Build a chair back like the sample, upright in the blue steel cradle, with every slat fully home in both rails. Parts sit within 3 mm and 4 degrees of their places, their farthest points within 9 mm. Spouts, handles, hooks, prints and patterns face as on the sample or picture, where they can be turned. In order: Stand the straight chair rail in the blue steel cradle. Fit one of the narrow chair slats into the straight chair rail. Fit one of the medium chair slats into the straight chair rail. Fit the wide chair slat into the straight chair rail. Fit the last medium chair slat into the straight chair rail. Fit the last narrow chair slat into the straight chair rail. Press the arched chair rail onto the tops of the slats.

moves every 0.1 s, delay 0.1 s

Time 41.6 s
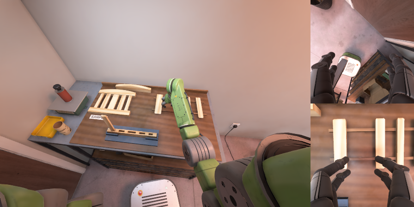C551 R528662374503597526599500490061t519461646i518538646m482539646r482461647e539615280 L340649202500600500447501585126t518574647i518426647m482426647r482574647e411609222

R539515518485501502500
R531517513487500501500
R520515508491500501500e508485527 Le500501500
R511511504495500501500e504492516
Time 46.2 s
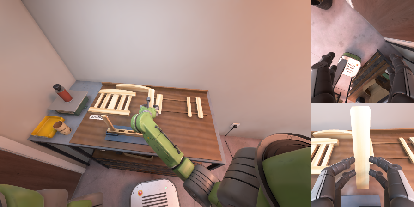C551 R488647352509561578599500489029t518477646i518522646m482522646r482477646e539626254 L340649202500600499447501585126t518574647i518426647m482426647r482574647e411609222

R456493469519500498500
R456496470519500498500
R455498470519500498500
R456503472519500498500
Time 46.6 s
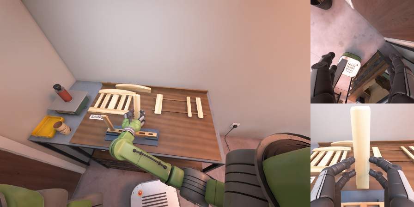C551 R469643339511536593599500489029t518477646i518522646m482522646r482477646e534629253 L340649202500600499447501585126t518574647i518426647m482426647r482574647e411609222

R457507474518500498500
R462512479516499498500
R469514484514499498500
R480513490510499499500
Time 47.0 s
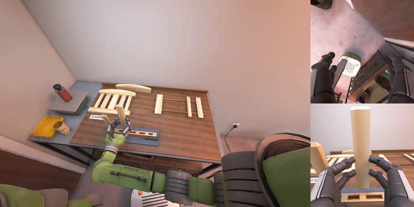C551 R451646328511510599599500488029t518477646i518522646m482522646r482477646e519631253 L340649202500600499447501585126t518574647i518426647m482426647r482574647e411609222

R490510495505499500500
R497505498502500500500
hold
R502500500
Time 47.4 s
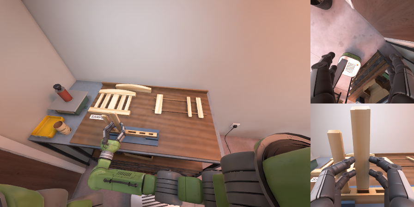C551 R444650325511500599599500489029t518477646i518522646m482522646r482477646e512631253 L340649202500600499447501585126t518574647i518426647m482426647r482574647e411609222

hold
R501500500
R501503501
R501507502
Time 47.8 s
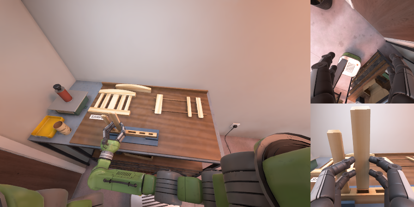C551 R444650325511500599599500489029t518477646i518522646m482522646r482477646e512631253 L340649202500600500447501585126t518574647i518426647m482426647r482574647e411609222

R501508501
R501508501
R502510500500499500500
R502511500
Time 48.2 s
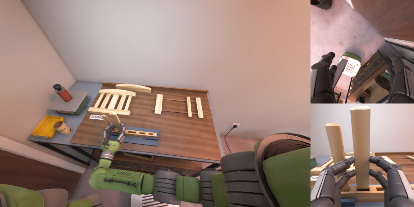C551 R444653326511500599599500489029t518477646i518522646m482522646r482477646e511631253 L340649202500600500447501585126t518574647i518426647m482426647r482574647e411609222

R502514500499500500500
R502517500
R503520500498500500500
R502518501
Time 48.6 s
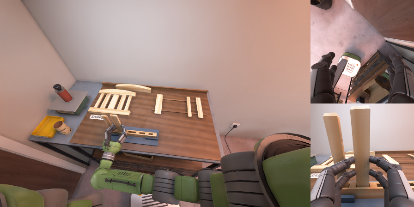C551 R444658326511500599599500489029t519477646i518522646m482523646r482478646e509632254 L340649202500600500447500585126t518574647i518426647m482426647r482574647e411609223

R502514502
R503512501
R503508501
R502504501499500499500
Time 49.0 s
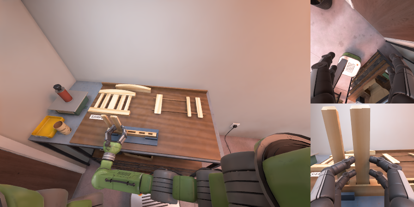C551 R443660327510499599599501490029t519478646i518522646m482523646r482478646e507632255 L340649202500600500447500585126t518574647i518426647m482426647r482574647e410610223

R502502501
R502500501
R502500500
hold
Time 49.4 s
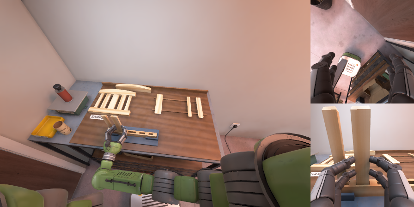C551 R444659326510500599599500490029t519478646i518523646m482523646r482478646e509632254 L340649202500600500447501585126t518574647i518426647m482426647r482574647e411609222

hold
R501501500t500524490i500465483m500465483r500535483
Rt500508497i500487496m500487496r500513496
Rt500499500i500500501m500500501r500500501
Rt500499500i500501500m500501500r500499500
R501501500t500499500i500501500m500501500r500499500
R501501499t500498499i500501499m500501499r500499499
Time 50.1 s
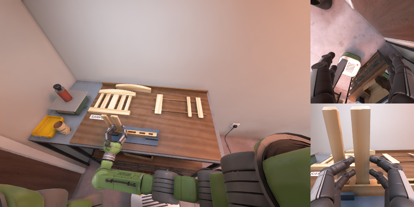C551 R444659326510500599599500490034t519475646i518525647m482525646r482475647e509632254 L340649202500600500447501585126t518574647i518426647m482426647r482574647e411609222

R501501495t500497500i500503500m500503500r500497500
R501500490t500497500
R500499486t500499500i500503500r500497500
R499499485t500499501m500502500
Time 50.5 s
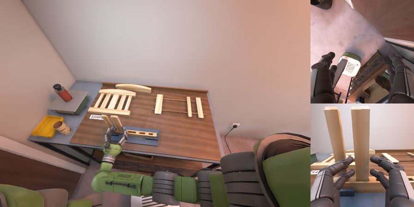C551 R444660323510500599599500490039t519472646i518527646m482527646r482473646e510632253 L340649202500600499447501585126t518574647i518426647m482426647r482574647e411609222

R500499490t500499501i500502500m500502500r500498500
hold
Rt500499500
hold
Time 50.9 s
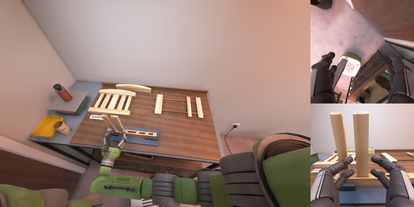C551 R444660320510500599599500490042t519471647i518529646m482529646r482471646e510632252 L340649202500600500447501585126t518574647i518426647m482426647r482574647e411609222

hold
hold
R506500497498500500500t500494500i500506500m500506500r500494500
R513499494496500501500t500488500i500512500m500512500r500488500
R525499491492501501500t500485500i500516500m500516500r500484500
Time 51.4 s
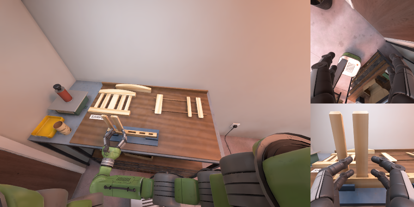C551 R444660319510501599599500490045t519469646i518530646m482530646r482470646e511633251 L340649202500600500447501585126t518574647i518426647m482426647r482574647e411609222

R535498489488501502500
R542498489485500502500
R546498492483500502500i500502500m500502500
R546498501481501502500
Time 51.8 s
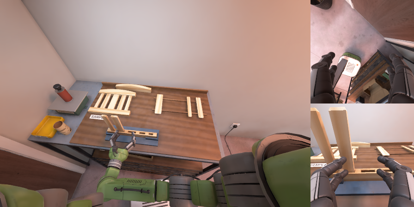C551 R458660315510518598599500490074t519455646i518545646m482545646r482455646e527634250 L340649202500600500447501585126t518574647i518426647m482426647r482574647e411609222

R542497511481501502500
R538495521481501502500
R534494529482501502500
R531494536482501502500
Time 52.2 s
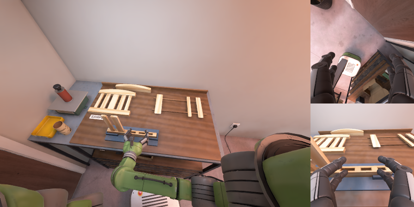C551 R475659319509546589599500490075t519454646i518546646m482546646r482454646e545631249 L340649202500600500447501585126t518574647i518426647m482426647r482574647e410609222

R528494540481500502500
R526493543481500502500
R525493544482500502500
R523495545481500502500
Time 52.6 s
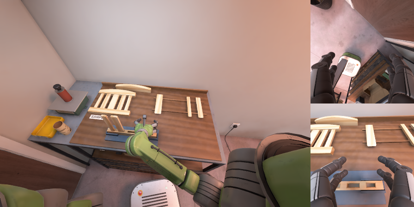C551 R487657335508569572599500489075t519454646i518546646m482546646r482454646e546628249 L340649202500600500447500585126t518574647i518426647m482426647r482574647e410609222

R521496547481500502500
R520498548481501502500
R519502549482500502500
R517505549482500502500
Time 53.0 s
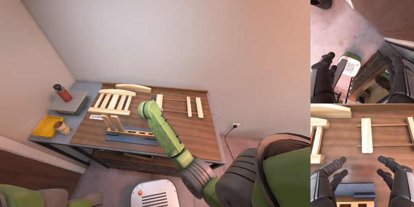C551 R496657355506587550599500489075t519454646i518546646m482546646r482454646e536623263 L340649202500600500447500585126t518574647i518426647m482426647r482574647e411609222

R516509547482500502500
R514513544482500502500
R511517539482500503500e492470560
R508520531484500502500e494472554
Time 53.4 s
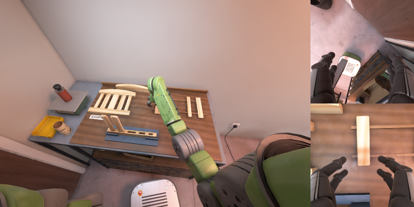C551 R503661374503597524599500489075t519454646i518546646m482546646r482454646e530612289 L340649202500600500447501585126t518574647i518426647m482426647r482574647e411609222

R507521522487500502500e495477546
R504518513490500501500e497487532 Le499500500
R502512506494500501500
R501507500
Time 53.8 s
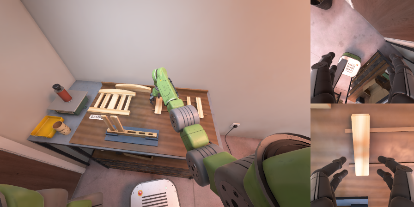C551 R505668384500600502599500489075t519454646i518546646m482546646r482454646e528601309 L340648201500600499447501585126t518574647i518426647m482426647r482574647e411608221

R501502499500500500500
hold
hold
R500510501t500503500i500498500m500498500r500503500
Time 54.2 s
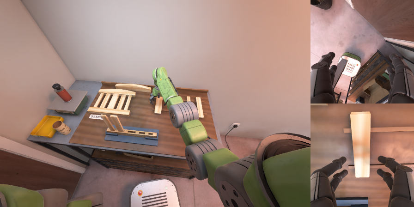C551 R505670385500600500599500489075t519454646i518546646m482546646r482454646e527600311 L340648201500600500447501585126t518574647i518426647m482426647r482574647e411608222

R500519503t500505500i500495500m500495500r500505500
R501521503t500505500i500495500m500495500r500505500
R501517502t500505500i500495500m500495500r500505500
R501511499t500505500i500495500m500495500r500505500
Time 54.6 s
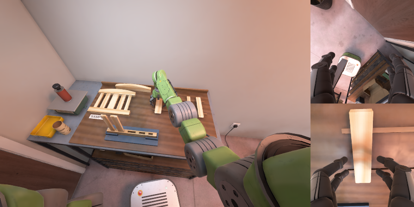C551 R505676386500600500599500489068t519459646i518542646m482542646r482458646e527602313 L340648201500600499447501585126t518574647i518426647m482426647r482574647e411608221

R501505498t500505500i500495500m500495500r500505500
Rt500505500i500495500m500495500r500505500
R501500499t500505500i500495500m500495500r500505500
Rt500505500i500495500m500495500r500505500
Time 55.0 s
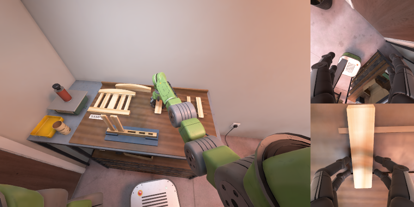C551 R505679386500600500599500489056t519465646i518537647m482537646r482463646e527603313 L340648201500600499447501585126t518574647i518426647m482426647r482574647e411608221

Rt500505500i500495500m500495500r500505500
Rt500505500i500495500m500495500r500505500
Rt500499500i500499500m500499500r500505500
Rt500505499i500492499m500492499r500508499
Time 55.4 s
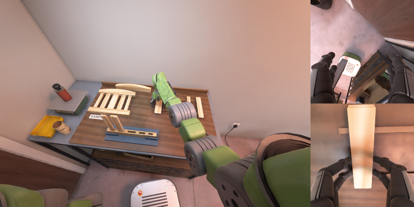C551 R505680386500600500599500489047t519469647i518533647m482532647r482468646e527603313 L340648201500600499447501585126t518574647i518426647m482426647r482574647e411608221

R501499499501500500500t500519494i500473491m500473491r500526492
R501496498502500500500t500531488i500457481m500457481r500541482
R500490497505500500500t500535485i500453477m500453477r500546477
R498483492509500499500t500534485
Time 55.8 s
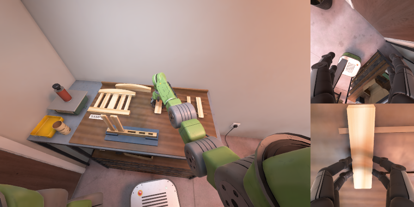C551 R505679386500600502599500489044t519471646i518530646m482530646r482470646e527604312 L340648201500600499447501585126t518574647i518426647m482426647r482574647e411608221

R495476487512500498500
R492472480515500498500
R489469475518500498500
R486471470519500498500
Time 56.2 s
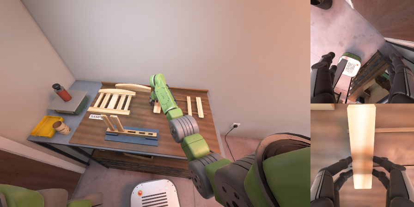C551 R503670382502598519599500489043t519471646i518530646m482530646r482471646e528611297 L340648201500600499447501585126t518574647i518426647m482426647r482574647e411608221

R484472467519500498500
R483474465518500498500
R483476465518500497500
R482478464518500497500
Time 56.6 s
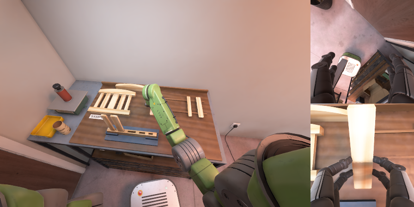C551 R496657370505589546599500489043t519471646i518530646m482530646r482471646e531619276 L340648202500600499447501585126t518574647i518426647m482426647r482574647e411608222

R482480464519500498500
R482482465519500498500
R482483465519500498500
R481485465519500498500
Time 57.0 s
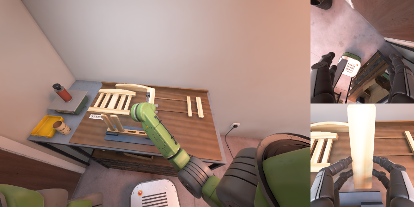C551 R488648355507572569599500489043t519471646i518530646m482530646r482471646e536623259 L340648202500600499447501585126t518574647i518426647m482426647r482574647e411608222

R479488466519500498500
R478492468519501497500
R477495468519501497500
R475499469518500498500
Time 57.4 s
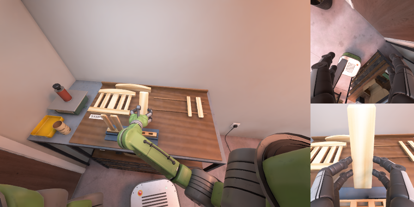C551 R479641341510550586599500489043t519471646i518530646m482530646r482471646e540627252 L340648202500600499447501585126t518574647i518426647m482426647r482574647e411608222

R474503471519500498500
R475509475519500497500
R477513479519500498500
R481516485517499498500
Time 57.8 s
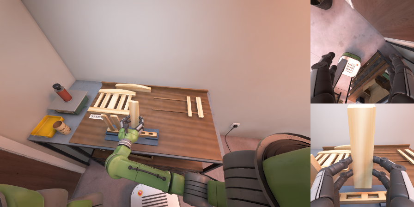C551 R468642329511524596599500488043t519471646i518530646m482530646r482471646e536630251 L340648202500600499447501585126t518574647i518426647m482426647r482574647e411608222

R485516489514499498500
R491513494510500499500
R496509497506500500500
R499505499
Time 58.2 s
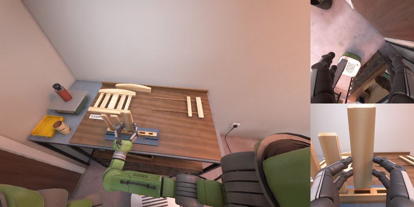C551 R461648324511502599599500489043t519471646i518530646m482530646r482471646e530634251 L340648202500600499447501585126t518574647i518426647m482426647r482574647e411608222

R501502500500499500500
hold
R501499500500500500500
R501499500
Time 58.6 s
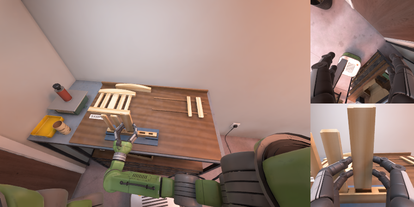C551 R460649323511500599599500489043t519471646i518530646m482530646r482471646e529634251 L340648202500600500447501585126t518574647i518426647m482426647r482574647e411608222

R501500500
R502503501500500499500
R502506502
R501507502500500499500
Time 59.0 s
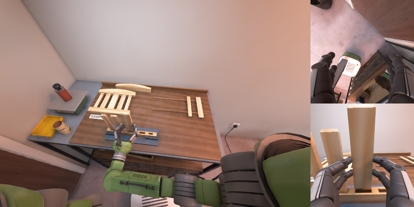C551 R461649324511500599599499489043t519471646i518530646m482530646r482471646e529634251 L340648202500600500447501585126t518574647i518426647m482426647r482574647e411608222

R501507501
R501509501
R501511500
R502514500
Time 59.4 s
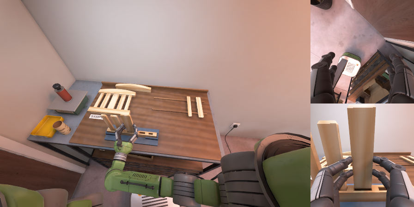C551 R461653324511500599599498489043t519471646i518530646m482530646r482471646e528635251 L340648202500600500447501585126t518574647i518426647m482426647r482574647e411608222

R502516500499500500500
R503519501498500500500
R503520501
R503516502
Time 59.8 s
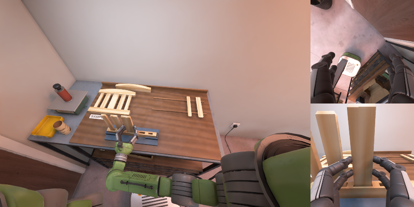C551 R460657325511499599599499489043t519472646i518530646m482530646r482471646e526636252 L340648202500600500447500585126t518574647i518426647m482426647r482574647e410608223

R503511502
R503506501
R502502501
R502499501499500500500
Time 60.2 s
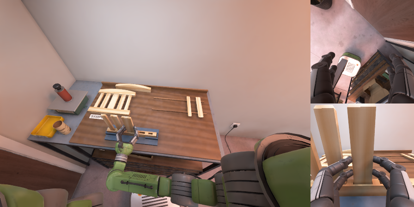C551 R460659325511499599599499489043t519472646i518530646m482530646r482471646e526636252 L340648202500600500447500585126t518574647i518426647m482426647r482574647e410608223

R502498500500500500500
R501498500
hold
hold
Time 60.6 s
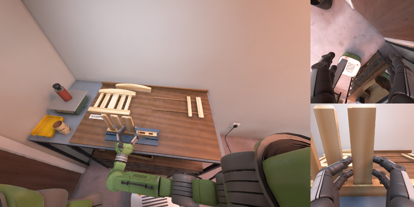C551 R461658324511500599599499489043t519472646i518530646m482530646r482471646e527636251 L340648202500600499447501585126t518574647i518426647m482426647r482574647e411608222

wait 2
Rt500525491i500463486m500463486r500536486
R501500500t500509498i500486497m500487497r500513497
Rt500499500i500500501m500500501r500500501
Rt500499500i500501500m500501500r500499500
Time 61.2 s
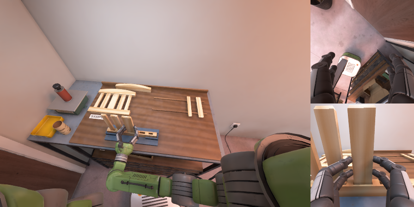C551 R461658324511500599599499489044t519471646i518531646m482531646r482470646e527636251 L340648202500600500447501585126t518574647i518426647m482426647r482574647e411608222

Rt500499500i500501500m500501500r500499500
R501500498t500498499i500501499m500501499r500499499
R501500494t500495500i500504500m500504500r500495500
R500500490t500495500i500505500m500505500r500494500
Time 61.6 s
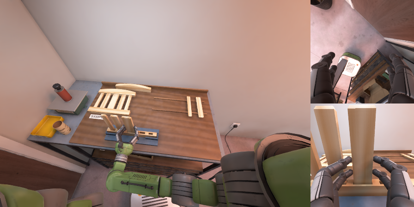C551 R461658324511500599599499489050t519468646i518534646m482533646r482468646e527636251 L340648202500600500447501585126t518574647i518426647m482426647r482574647e411608222

R500500486t500496501i500503500m500503500
R500499486m500501500r500498500
R500500491
hold
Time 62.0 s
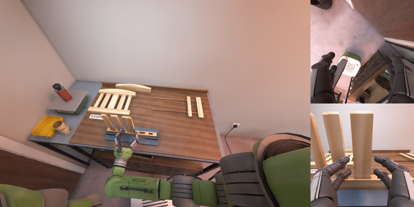C551 R460658319511500599599499489058t519463646i518537646m482537646r482463646e527636250 L340648202500600500447501585126t518574647i518426647m482426647r482574647e411608222

hold
hold
hold
R507499497t500498500i500502500m500502500r500498500
R514499495498500500500
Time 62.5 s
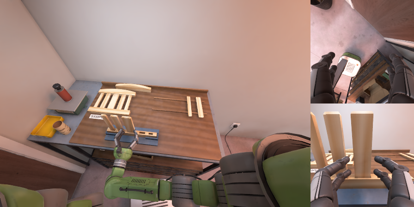C551 R460658318511500599599499489058t519463646i518537646m482537646r482463646e527636250 L340648202500600500447501585126t518574647i518426647m482426647r482574647e411608222

R526498492496500500500
R537497491494500501500
R546496495492501501500
R551495502489501501500
